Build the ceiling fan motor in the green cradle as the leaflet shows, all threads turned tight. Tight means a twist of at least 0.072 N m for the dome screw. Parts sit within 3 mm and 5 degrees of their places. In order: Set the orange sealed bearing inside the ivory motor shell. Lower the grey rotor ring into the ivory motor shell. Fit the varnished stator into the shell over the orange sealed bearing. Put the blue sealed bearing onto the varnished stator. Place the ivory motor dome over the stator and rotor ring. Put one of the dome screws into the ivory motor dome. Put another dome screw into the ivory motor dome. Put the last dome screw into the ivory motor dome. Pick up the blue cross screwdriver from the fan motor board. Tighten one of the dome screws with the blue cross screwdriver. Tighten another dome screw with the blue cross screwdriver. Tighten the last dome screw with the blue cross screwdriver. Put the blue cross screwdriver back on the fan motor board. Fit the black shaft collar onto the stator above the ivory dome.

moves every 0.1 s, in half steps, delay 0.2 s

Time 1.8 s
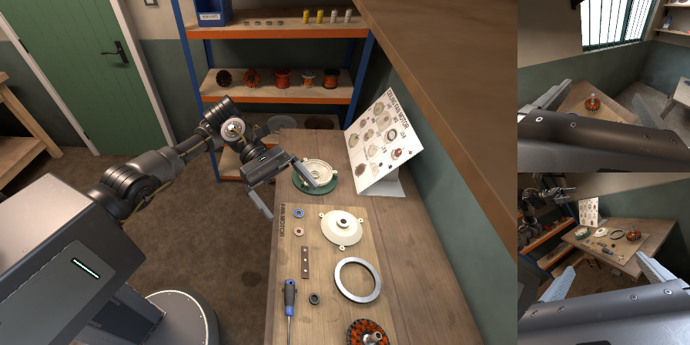C546 R453624237566533567568511428110e379641154 L517605331557522421418513444110e465628432

hold
B500500502
B499500507
B498500515
B497500523
L498500504 B496500530
B494500537
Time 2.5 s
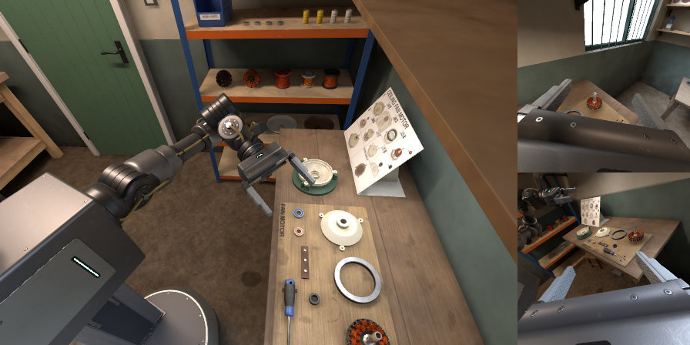C546 R455624241563533570571511431110e385641155 L515605338560522423420513441110e459628437

B493500544
R499500502 B493500550
L498498504 B492500555
R501500503 B491500560
B491499566
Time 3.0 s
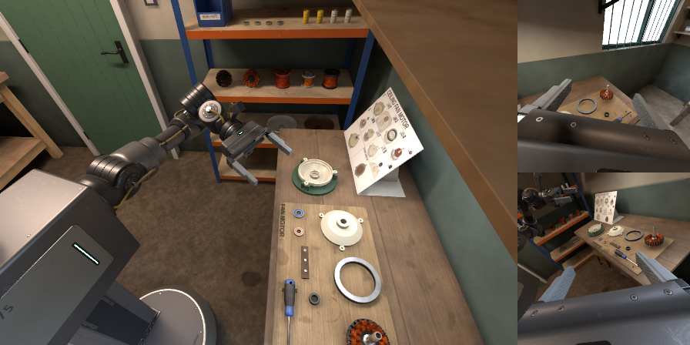C546 R461624259550533580582511444110e407641162 L504605365573522435432513428110e432629452

B490499572
B489499573
B489499576
L498500499 B489499579
B488499582
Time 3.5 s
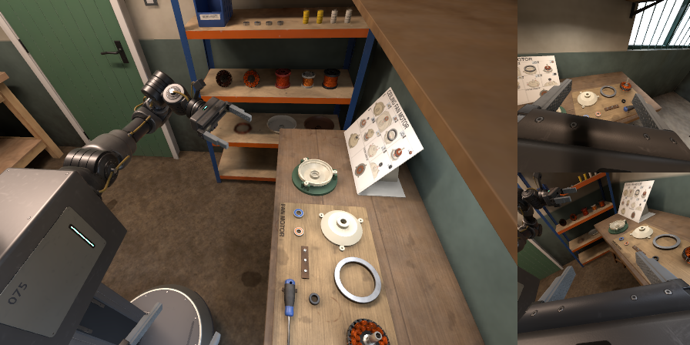C546 R465624288527533591594511468110e440641180 L477605402588522457454513412110e385629466

B488499583
B488499582
B488499582
B489499581
B489499580
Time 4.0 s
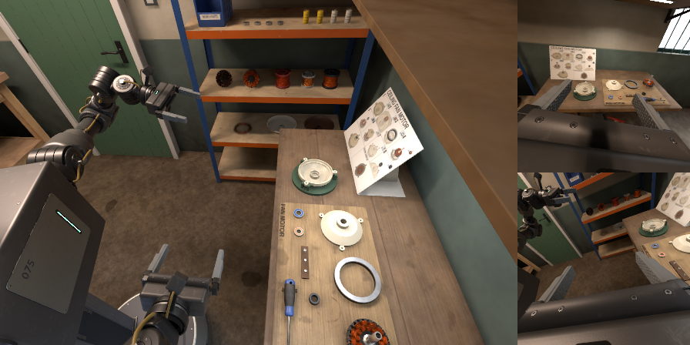C546 R459624322497533594599511499110e469641211 L436605433597522486483513402110e327629465

B489499578
B489499575
B490499571
B490499567
B491499562
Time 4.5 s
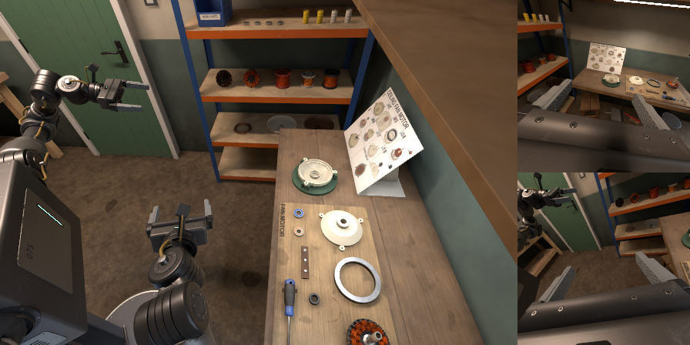C546 R445624350470533589595511528110e487641247 L390605450596522515513513402110e277629449

B492499557
B493499551
B493499545
L503500499 B494499539
B496499532
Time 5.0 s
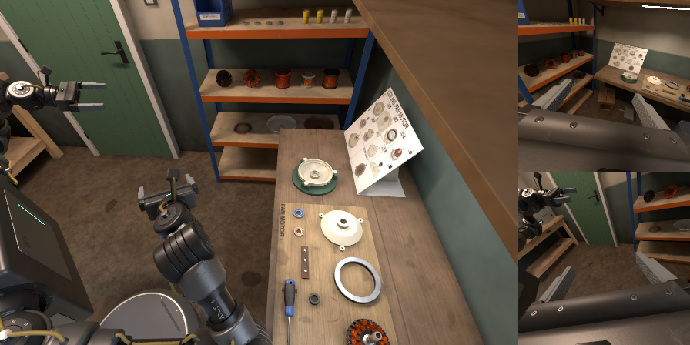C546 R430624367452533581587511548110e492641275 L355605453591522535533513407110e244629428

R503500499 L503500499 B497499525
B497499518
R503500497 L504500500 B498500510
B501500504
B507500504
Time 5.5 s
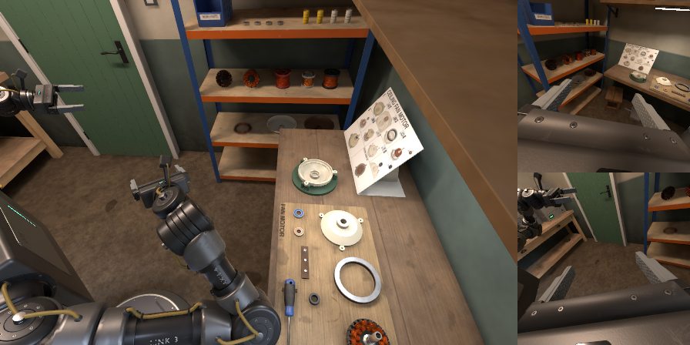C546 R423624373445533577583511555110e493641286 L341605452588522543541513410110e233629418

B515500508
B524500515
B533500521
R500502504 L500502504 B542501526
B549501530
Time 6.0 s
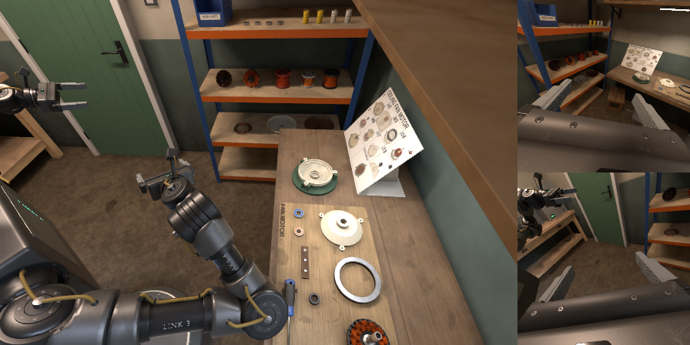C546 R427624383442533575581510558110e500641299 L342605459586521546544513411110e235628422

R500500504 B555502532
B560502535
B563502536
L499500502 B566502537
B567503538
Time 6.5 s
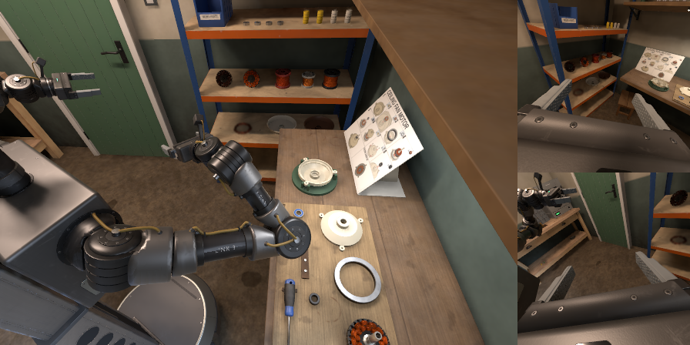C546 R435624418434533567573511567110e517641343 L342605483580522556554513417110e240629434

B568503538
B566503535
B565503534
B560502532
B554502528
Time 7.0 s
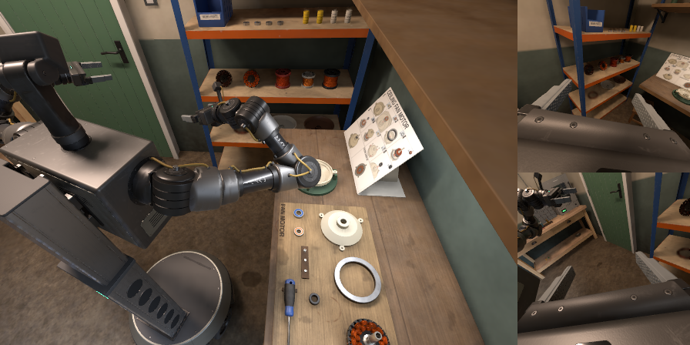C546 R439624460425533557563511577110e531641398 L337605512571522567566513426110e244629447

B549502526
B541501522
B534501516
L502498496 B525501512
B515501508
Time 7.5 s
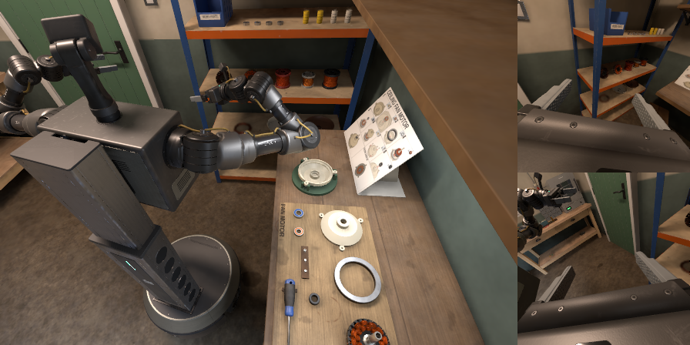C546 R438624489420533550556511582110e536641435 L332605531565522573572513432110e245629458

R501498494
B501501496
B501501489
B502501482
B503501474
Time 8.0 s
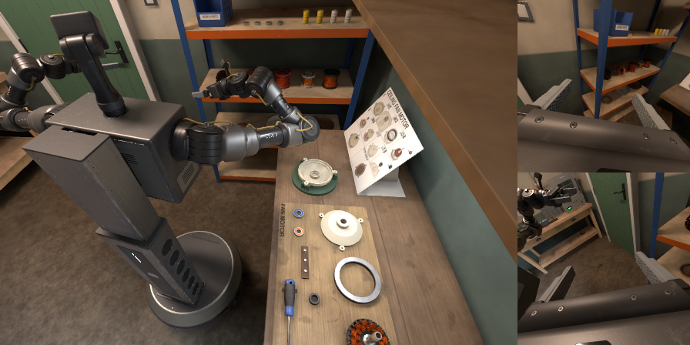C546 R439624492420533550556510582110e537641439 L333605534565521573572513432110e247628462

L503500503 B504500466
B505500459
R502500496 L503498499 B506500454
L503500499 B507500448
B507500441
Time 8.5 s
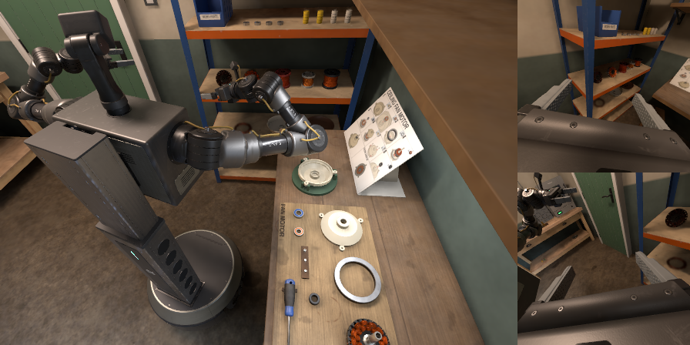C546 R453624487427533560566511574110e543641421 L354605543574522564563513423110e258628483

B508500436
R501498498 B509500431
L503500499 B509500428
R503500499 B510500424
B510500421
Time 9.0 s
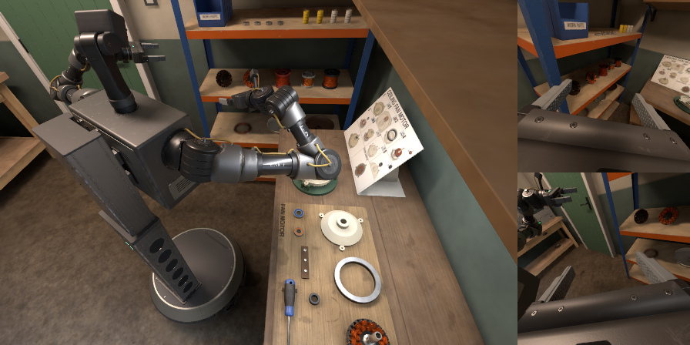C546 R476624473444533576582511556110e546641387 L393605552587522544542513410110e285628517

B511500417
L501498498 B511500415
B511500415
B511500415
B511500415
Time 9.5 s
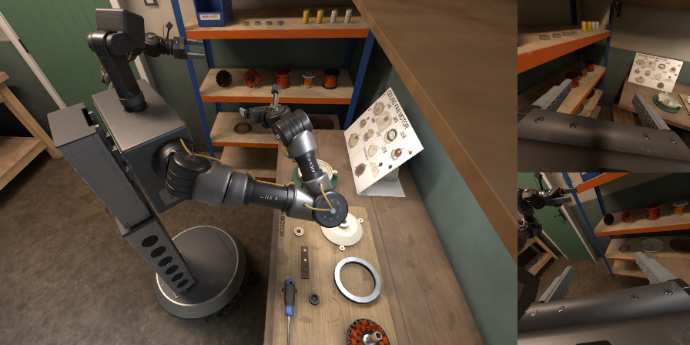C546 R498624449470533589595511529110e540641346 L443605549596522516513513402110e329628548

B510500417
B510500419
B510500421
B510500425
B510500428
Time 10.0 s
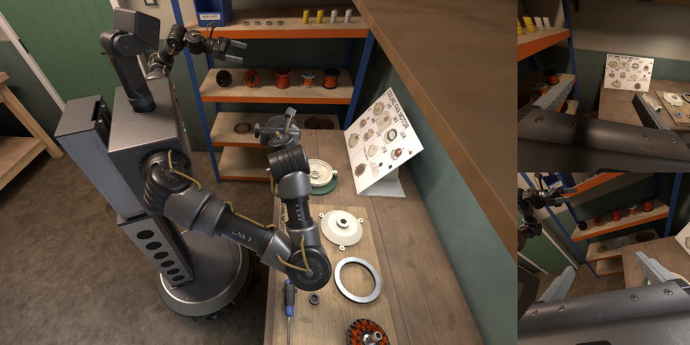C546 R512624420498533594599511499110e520641309 L490605531597522486483513402110e381628565

B509500433
B508500439
B507500444
L497500501 B506500452
B506500459
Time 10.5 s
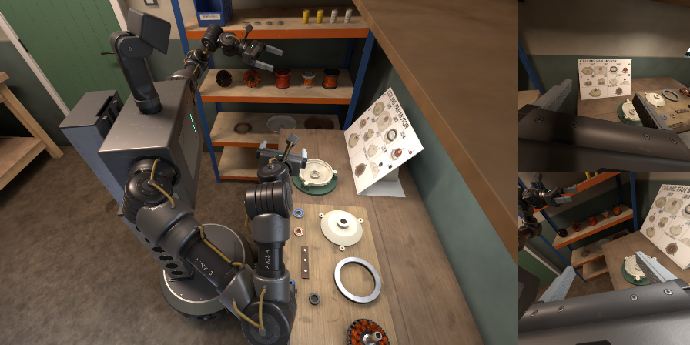C546 R516624394520533592596511475110e498641284 L521605508590522463460513409110e424628567

R499500502 B505500466
L499500502 B504500473
R499500502 B503500481
B502500489
R498498504 L498498504
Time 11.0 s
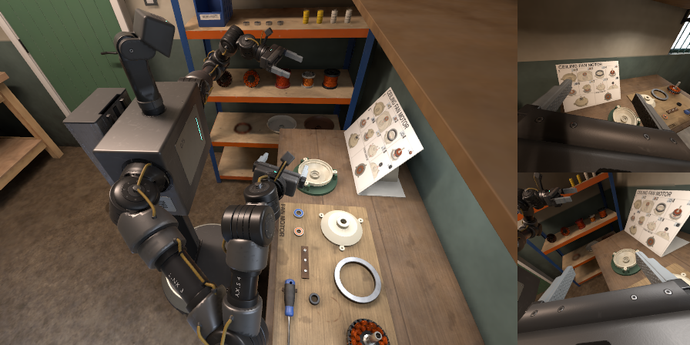C546 R516624381532533589592511463110e485641275 L535605493585522452449513415110e445628564

hold
hold
hold
R501500498
hold
